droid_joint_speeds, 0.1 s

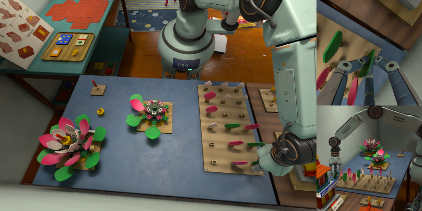R joints -21 54 69 9 47 14, 570 267 58, 0 17 -98, 100 0 0, 4, tips 0 -10 148, 7 5 148, -9 6 147. Torso joints 280. Base. Camera 687 -99 652, -50 -5 -86, -7 100 -1

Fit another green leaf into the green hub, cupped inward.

[0.00, -0.14, 0.04, -0.01, 0.10, 0.02, 1.00, 0.000, 0.024, -0.008, -0.029, -0.020, -0.010, 0.003, 0.002, -0.011, 0.000, 0.000, 0.000, 0.00]
